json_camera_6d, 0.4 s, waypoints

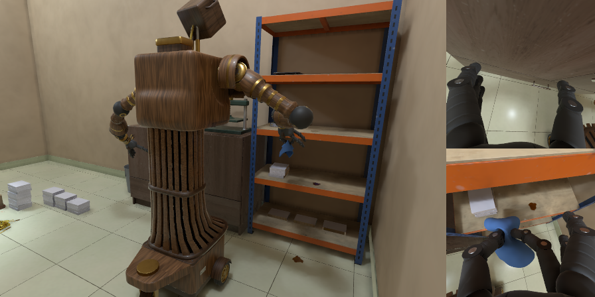R 418 -35 1539, 47 66 58, 78 -1 -62, 2, tips 0 -30 145, 23 77 145, 0 -10 141, -23 78 145. L -663 34 2012, 42 60 68, 90 -19 -40, 126, tips 0 76 145, 23 -74 147, 0 -74 147, -23 -74 147. Camera 1029, 2 -98 -21
{"right": {"position": [0.418, -0.035, 1.539], "rotation": [0.409, -0.748, 0.523, 0.781, -0.009, -0.624], "gripper": 0.002, "thumb": [0.000, -0.030, 0.145], "index": [0.023, 0.077, 0.145], "middle": [0.000, -0.010, 0.141], "ring": [-0.023, 0.078, 0.145]}, "left": {"position": [-0.663, 0.034, 2.012], "rotation": [0.114, -0.776, 0.620, 0.898, -0.186, -0.398], "gripper": 0.126, "thumb": [0.000, 0.076, 0.145], "index": [0.023, -0.074, 0.147], "middle": [0.000, -0.074, 0.147], "ring": [-0.023, -0.074, 0.147]}}

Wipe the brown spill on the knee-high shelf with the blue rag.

{"right": {"position": [0.417, 0.003, 1.547], "rotation": [0.409, -0.747, 0.523, 0.781, -0.009, -0.624], "gripper": 0.000, "thumb": [0.000, -0.019, 0.141], "index": [0.023, 0.077, 0.145], "middle": [0.000, -0.017, 0.136], "ring": [-0.023, 0.078, 0.145]}, "left": {"position": [-0.663, 0.072, 2.021], "rotation": [0.114, -0.776, 0.620, 0.898, -0.186, -0.398], "gripper": 0.126, "thumb": [0.000, 0.076, 0.145], "index": [0.023, -0.074, 0.147], "middle": [0.000, -0.074, 0.147], "ring": [-0.023, -0.074, 0.147]}}
